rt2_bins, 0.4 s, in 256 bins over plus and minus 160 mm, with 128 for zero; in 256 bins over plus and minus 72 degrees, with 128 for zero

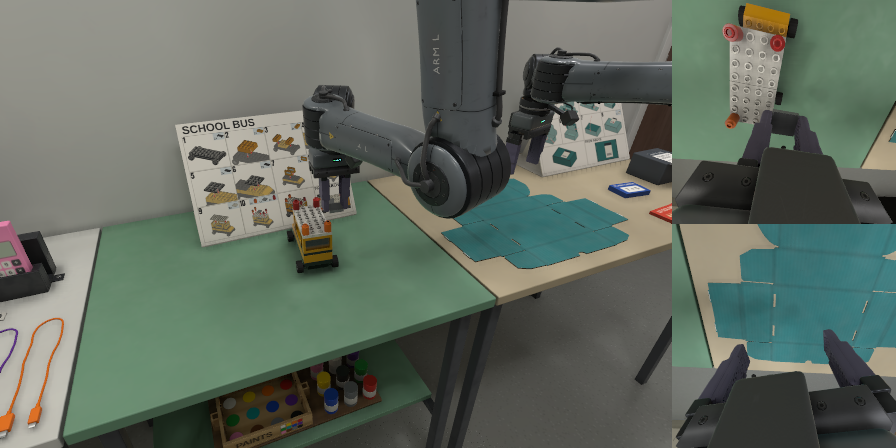R 170 -290 965, 0 0 -100, 0 -100 0, 94. L 326 152 932, -1 -1 -100, -36 -93 1, 31. Base. Camera -282 600 1332, 69 -51 -51, -60 -80 0

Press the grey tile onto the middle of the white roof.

0 128 128 128 128 128 128 0 156 152 123 128 128 127 200 128 128 128
